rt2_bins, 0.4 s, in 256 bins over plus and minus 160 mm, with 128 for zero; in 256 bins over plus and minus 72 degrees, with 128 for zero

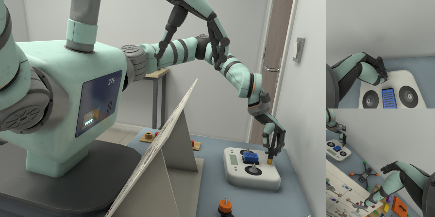R 358 -112 357, -8 0 -100, 100 0 -8, 81, tips 13 -10 103, 18 89 104, 3 90 105. L 567 183 74, -4 -53 -84, -86 -41 30, 9, tips 12 -27 104, 19 -47 105, 5 -50 106. Base. Camera 428 -504 402, -25 91 -32, 96 28 4

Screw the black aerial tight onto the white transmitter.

0 128 128 128 128 128 128 0 128 128 128 128 128 128 128 128 128 129 128 127 128 128 99 255 128 125 125 128 130 127 128 130 126 128 128 128
